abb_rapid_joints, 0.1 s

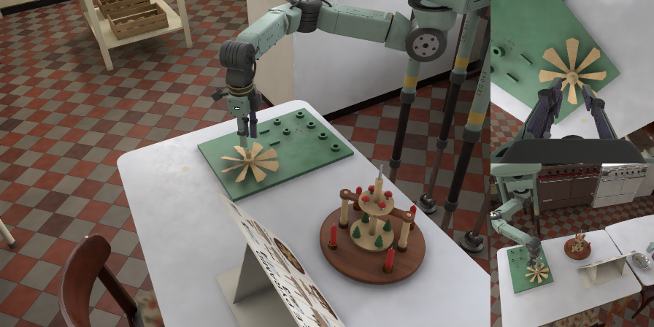R joints 48 101 -88 83 -79 93 83, 802 -55 125, 0 0 -100, 74 68 0, 36. Torso joints 615. Base. Camera 1193 845 846, -30 -71 -64, -89 46 -9
MoveAbsJ [47.7,100.9,-87.8,82.8,-79.3,93.3,83.2], vmax, fine, tool0;
g_MoveTo 35.9;
Set_torso [614.6];
Set_base [0.0,0.0,0.0];

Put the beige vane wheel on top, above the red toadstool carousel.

MoveAbsJ [47.7,100.7,-88.0,82.9,-79.5,93.0,83.2], vmax, fine, tool0;
